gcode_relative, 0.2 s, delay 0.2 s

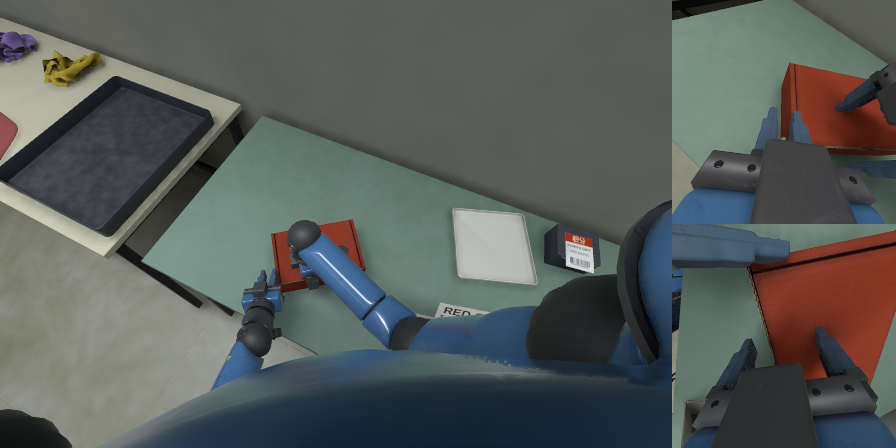R 426 -11 89, 3 0 -100, 100 1 3, 85. L 432 104 96, 84 -14 -52, -11 -99 9, 20. Base. Head -12 61. Camera 93 -14 947, 47 -10 -87, -21 -98 0

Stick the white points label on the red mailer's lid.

T1 G91 G1 X-2.6 Y-43.9 Z19.9 A0.2 B-1.8 C-2.1 S84.5
T2 G91 G1 X-0.2 Y-0.1 Z11.5 A0.0 B0.0 C0.0 S20.2
